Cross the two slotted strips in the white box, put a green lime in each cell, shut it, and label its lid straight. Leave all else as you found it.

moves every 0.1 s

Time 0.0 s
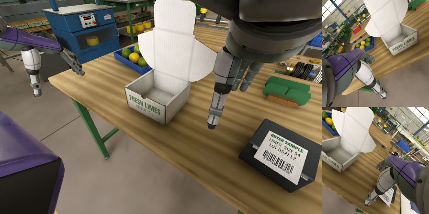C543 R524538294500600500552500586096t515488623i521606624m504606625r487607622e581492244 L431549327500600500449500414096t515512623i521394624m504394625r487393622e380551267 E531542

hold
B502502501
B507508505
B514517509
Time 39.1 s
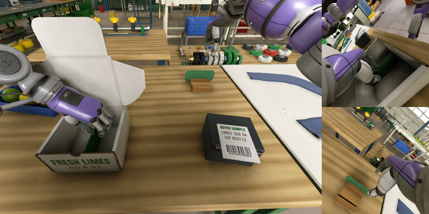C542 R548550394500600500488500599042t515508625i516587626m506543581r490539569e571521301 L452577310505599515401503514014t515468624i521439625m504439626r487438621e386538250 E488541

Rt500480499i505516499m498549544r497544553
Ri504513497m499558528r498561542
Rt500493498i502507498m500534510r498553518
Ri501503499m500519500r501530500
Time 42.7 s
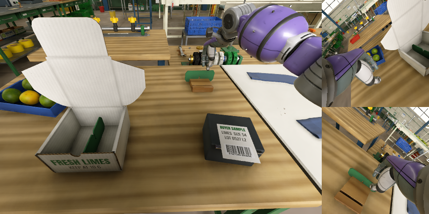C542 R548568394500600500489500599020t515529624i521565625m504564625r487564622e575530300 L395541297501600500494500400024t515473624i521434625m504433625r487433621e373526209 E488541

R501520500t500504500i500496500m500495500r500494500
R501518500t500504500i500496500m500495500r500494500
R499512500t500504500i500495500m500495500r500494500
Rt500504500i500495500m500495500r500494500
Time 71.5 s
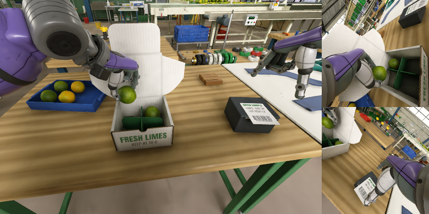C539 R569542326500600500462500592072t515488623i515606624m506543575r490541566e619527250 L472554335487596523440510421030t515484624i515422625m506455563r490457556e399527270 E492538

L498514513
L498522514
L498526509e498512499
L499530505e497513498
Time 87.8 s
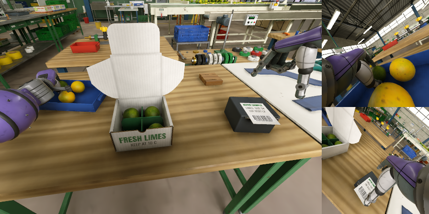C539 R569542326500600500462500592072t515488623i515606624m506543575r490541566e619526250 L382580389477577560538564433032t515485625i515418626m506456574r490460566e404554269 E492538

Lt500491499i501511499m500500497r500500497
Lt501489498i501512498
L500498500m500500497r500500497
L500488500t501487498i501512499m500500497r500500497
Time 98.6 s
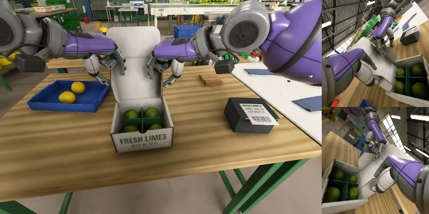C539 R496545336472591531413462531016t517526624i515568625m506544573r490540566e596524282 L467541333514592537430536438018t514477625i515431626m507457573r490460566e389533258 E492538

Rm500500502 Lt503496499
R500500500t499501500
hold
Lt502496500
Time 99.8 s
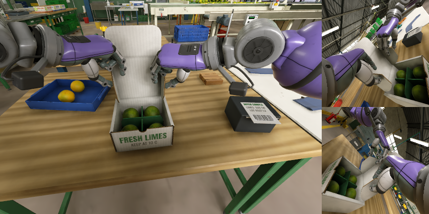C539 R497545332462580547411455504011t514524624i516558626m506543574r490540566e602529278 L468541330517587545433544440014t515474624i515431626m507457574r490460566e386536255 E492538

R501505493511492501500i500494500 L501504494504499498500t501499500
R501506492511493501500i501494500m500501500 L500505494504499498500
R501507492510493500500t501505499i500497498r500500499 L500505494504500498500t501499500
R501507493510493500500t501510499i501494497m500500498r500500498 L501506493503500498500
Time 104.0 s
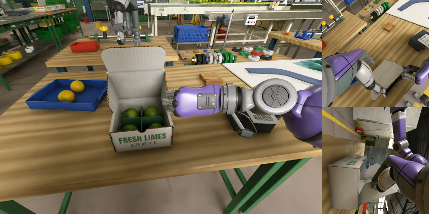C539 R501556323442542570419474448000t513531624i517546624m506545563r490543556e611545265 L480520333509592462483463408057t516502624i515404626m507457574r490460566e430504281 E492538

L524511503
L516515499502499500500
L510518494503499499500t500500501
L506517488504499499500
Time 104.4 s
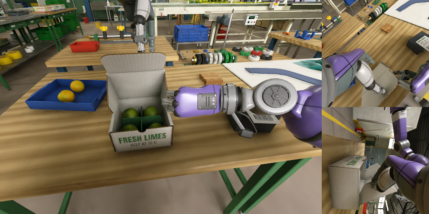C539 R501557323442542570419474448000t514531624i517546624m506545563r490543556e611545265 L490526333509593464484465408058t515503624i515404626m507457574r490460566e431505281 E492538

L503517486505500499500t500499501
L502519486505500499500
L501520490504499499500
L500521495505499500500t501497500
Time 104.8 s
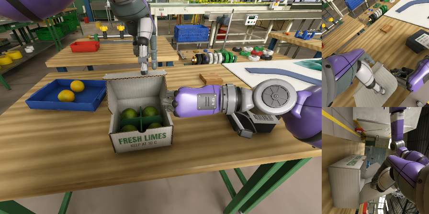C539 R501557323442542570419474448000t514531624i517546624m506545563r490543556e611545265 L491533328511595470484472405058t514503625i515404626m507457574r490460566e424510281 E492538

L500522499505499500500
L499522503
L498521508e496510501
L499519511497500500500e503507503
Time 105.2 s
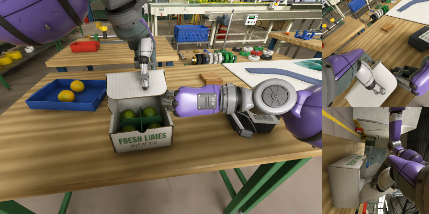C539 R501557323442542570419474448000t514531624i517546624m506545563r490543556e611545265 L491542329511596474485476404058t515504624i515404626m507457574r490460566e421515281 E492538

L499518511493500501500e509506505
L499516511492501501500t500494501
L499512509493501501500t500492501m499499501
hold
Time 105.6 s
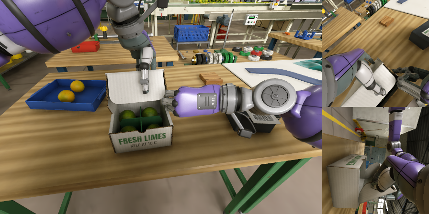C539 R501557323442542570419474448000t514531624i517546624m506545563r490543556e611545265 L490548332510593465484466407060t515506624i515404626m507457574r490460566e425517283 E492538

L500502501t500492502i500505501m500500499r500500499
Lt500491501i500508501m500500497r500500497
Lt500493501i500506501
Lt501493501i500507501m500500497r500500497
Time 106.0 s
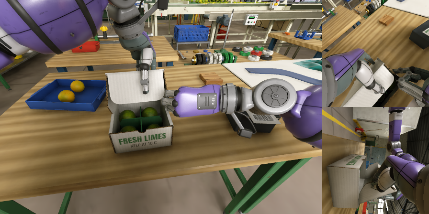C539 R501557323442542570419474448000t514531624i517546624m506545563r490543556e611545265 L490548333509593463484465408056t514501624i515405626m506456572r490459564e425518283 E492538

Li500506501m500500497r500500497
Rt501506498i501494497 Lt501495501i500504501m500500497
Rt500502499i500498499 Lt501496500i500503500m500500497r500500497
Rt500499500i500501500 Li500506500m500500497r500499498
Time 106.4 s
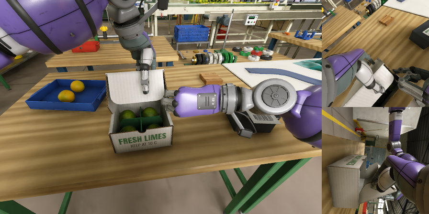C539 R501557323442542570419474448000t514531624i517546624m506545563r490543556e611545265 L490548333509593463484465408055t514501625i515405626m506456568r490459561e425518283 E492538

Rt500499500i500501501 Lt501494501i500507501r500499498
Rt500498500i499502501 Li500507501m500500498
Rt500498500i499502501 Lt501495501i500505501
Rt501494500i499508501m500499502r500499502 Lt501497500i500504500m501500500
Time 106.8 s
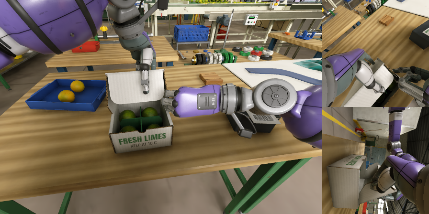C539 R501557323442542570419474448004t513528624i517549625m506545563r490543556e611545265 L490548333509593463484465408054t515500625i515406626m506456566r490458559e425518283 E492538

Rt501493500i498517501m500499506r500499505 Lt501496500i500506500m500500501r500500501
Rt501496500i498516501m500498507r500499505
Rt501501500i499511499m500499507r500499505 Lt501496500i500504500m500500501
Rt501504500i500503499m500500502r500499505 Lt501497500i500502500m500500501
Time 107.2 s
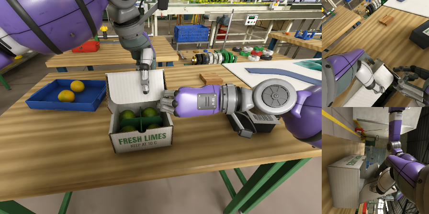C539 R501557323442542570419474448015t515524624i515565626m506543571r490541562e611545265 L490548333509593463484465408054t515500624i515406625m506456567r490458560e425518283 E492538

Rt501505500m500500502r500499504 Lt501498500m500500502r500500501
Rt500504500m500500502r500499503 Li501502501m500500503r500501502
Rt500503500m500500502 Lt500498501i500501501r500501503
R501501498m500501502 Lm500500502
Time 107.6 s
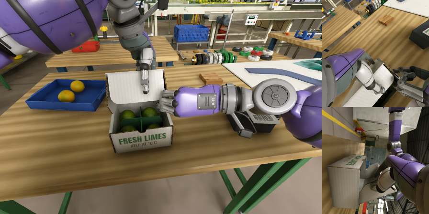C539 R501557323442542570419474448010t515528624i516564625m506543573r490540566e611545265 L490548333509593463484465408056t515502624i515405626m506456570r490459562e425518283 E492538

R505504489500501499500 Lt500498500m500500502r500500502
R513505482500502499500
R530498484500506496500 Lt500496500i501504500
R543490493500510494500 L500502499501500500500i501503500m500500499r500500499
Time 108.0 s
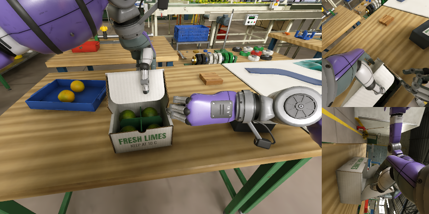C539 R510557317448544573415477453010t515529624i516564625m506544574r490540566e616542257 L490548333509593463484465408056t515502624i515405625m506456571r490459563e425518283 E492538

R541489497501510495500 L500504496506500499500
R529492498501507496500 L501507492510499499500t500497501i500502501
R516496500 L501509490513499498500m500500501r500500501
L501510490514500498500i500501500
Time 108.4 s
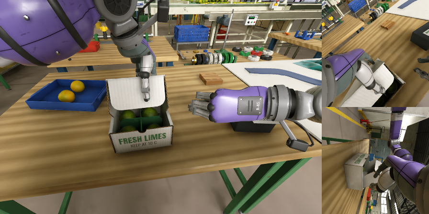C539 R521554317457546578410482461010t515529624i516564625m506544574r490540566e621534245 L490551330511597478485480403056t515502624i514405626m506456571r490459563e419520281 E492538

R501500501 L501512489515500498500
L501514489515499498500i501503500
L501514489515500498500t499497500i501502500
L501515490515500498500e483509491
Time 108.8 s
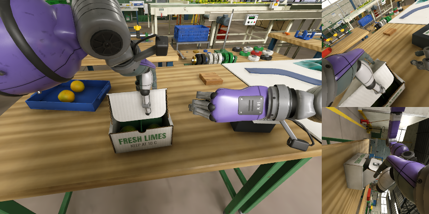C539 R521554317457546578410482461010t515529624i516564625m506544574r490540566e621534245 L491556327514599500485502401056t515502624i515405625m506456571r490459564e411524278 E492538

L502516489514500498500i500501501
L502515488511501498500t499498500m500500501
L502512489502501499500
L503508491494500500500r500500501
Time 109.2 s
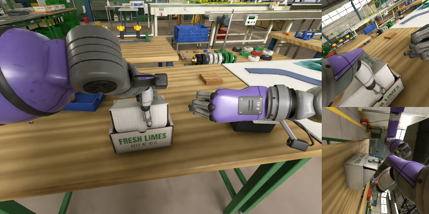C539 R521554317457546578410482461010t515529624i516564625m506544574r490540566e621534245 L492561323516598510485513402059t515502624i514400625m506456572r490459564e407527275 E492538

L503506493490500501500
L503505493490500502500t500497500i501507501
L502505495490501502500
L501505497490501501500
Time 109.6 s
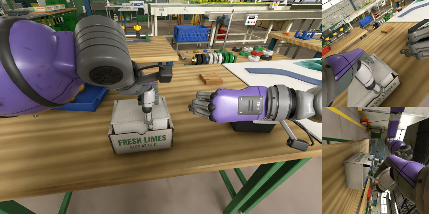C539 R521554317457546578410482461010t515529624i516564625m506544574r490540566e621534245 L492563320514599497485500401057t515500624i514400624m506456572r490459565e409527277 E492538

L501506499490500501500
L501506500490500501500
Lt500501501i501506502
Lt500503500i501503501m500500502r500500502
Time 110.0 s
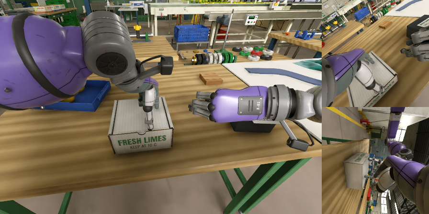C539 R521554317457546578410482461010t515529624i516564625m506544574r490540566e621534245 L492564320513598488485490402055t515499624i514402625m506456572r490459565e411527278 E492538

Lt500503500i501503501
hold
hold
Li501504501
L500500500500500500500
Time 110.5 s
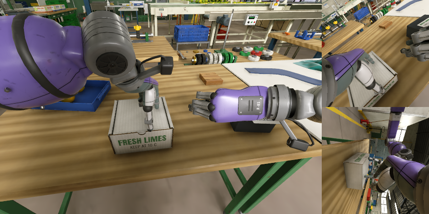C539 R521554317457546578410482461010t515529624i516564625m506544574r490540566e621534245 L492564320513598488485490402058t515502624i515402625m506456574r490459566e411527278 E492538

Li501505501
hold
hold
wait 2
L500501500499500500500i500502500
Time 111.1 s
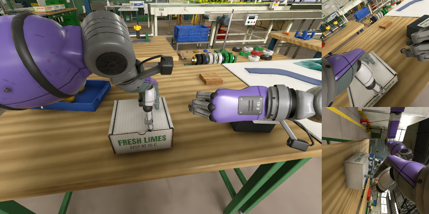C539 R521554317457546578410482461010t515529624i516564625m506544574r490540566e621534245 L492564320513598488485490402056t515502624i515405626m506456574r490459566e411527278 E492538

L500501499498501501500
R500500501 Li500501500
hold
Li500502500
hold
L500500500t500497500i500504500
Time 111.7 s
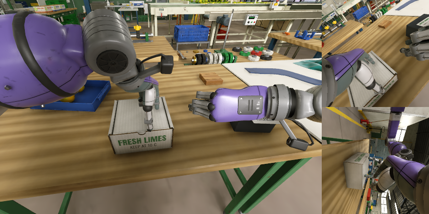C539 R521554317457546578410482461010t515529624i516564625m506544574r490540566e621534245 L492564320512598487484489402057t515502624i515404625m506456574r490459566e411527278 E492538

R501498502503499496500 L500490500t500491500i500509500
R503497505508497491500 L496478501500501500500t500488500i500514500
R505495509514495485500 L481472507501507500500t500488500i500513500
R506495511517494481500 L464475513502513501500t500489500i500513500
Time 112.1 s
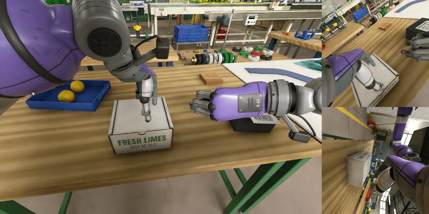C539 R522553319459542581410497456010t515529624i516564625m506544574r490540566e620534246 L489557321511598487480489403039t515491624i515418625m506456574r490459566e409524277 E492538

R507494513520493478500 L449482519504518501500t500489500i500512500
R508493513520492477500 L442489521505521501500t500490500i500506500
R509493514520492477500 L440492522505523502500t500491500i500504500e472505476
R509493514521492477500 L439492522505523502500t500501500i500502500r500500499
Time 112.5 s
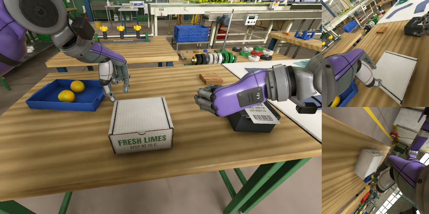C539 R526550325461530587422539451010t515529624i516564625m506544574r490540566e619535251 L466551330506599490453494412022t515479624i515428625m506456574r490459566e397526267 E492538

R508494514521493477500 L440493521505523502500t500497499i500508499m500500498r500500498
R509494514521493476500 L439494522504523502500t500498500i500502500m500501500r500501500
R509493514521493477500 L441493521505522502500t500495500i500502500r500501500
R509493514520493477500 L446493519505521502500t500499500i500498500m500500501r500500501
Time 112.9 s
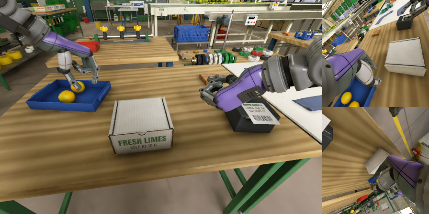C539 R529547331459517590447576462010t515529624i516564625m506544574r490540566e617535255 L441548339502600495428499431017t515476624i516432625m506457574r490460566e394528264 E492538

R509493514521492476500 L455494516504517502500t500498500i500502500
R509494514520492477500 L469496512503512502500t500501500i500499500
R509494514520493478500 L484498506502507502500
R509494513519493479500 Lt500501500
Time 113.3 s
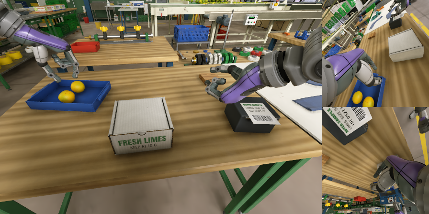C539 R533544336453507588476595480010t515529624i516564625m506544574r490540566e616535258 L427546344501600500416500445016t515475624i516431625m506457574r490460566e397526267 E492538

R507495510515495483500
R505496507510497488500 Li499500500
R502498504506498494500
hold
